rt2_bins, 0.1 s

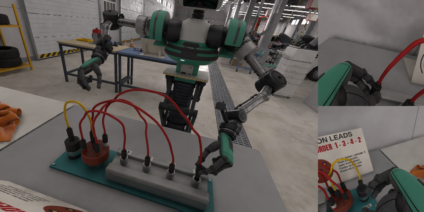R 487 -335 256, 40 53 -75, 80 -61 0, 25, tips 15 27 124, 24 67 126, 6 67 125, -10 40 66, -21 39 60. L 615 150 129, 34 -64 -69, -89 -45 -1, 1, tips 24 -43 122, 22 -70 127, 5 -47 119, -10 -43 56, -22 -42 51. Base. Camera 992 69 523, -86 -19 -48, -28 95 11

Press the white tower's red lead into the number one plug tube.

0 128 128 128 128 128 128 189 128 128 128 128 128 128 128 128 128 128 128 128 128 128 128 128 128 128 128 128 128 255 128 129 129 128 127 129 128 128 128 128 128 128 128 128 128 128 128 128
